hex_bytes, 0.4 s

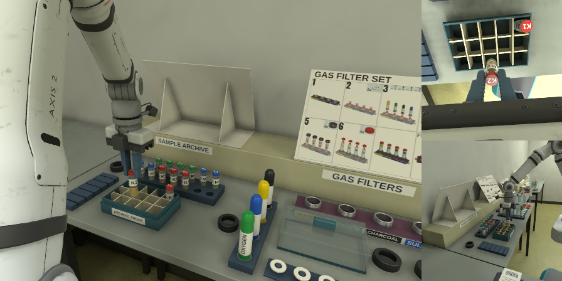R -195 348 637, 0 100 0, 91 0 -41, 21. Camera 486, 1 37 93, 100 -3 0

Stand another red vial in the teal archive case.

7D97E3874800800800FFD
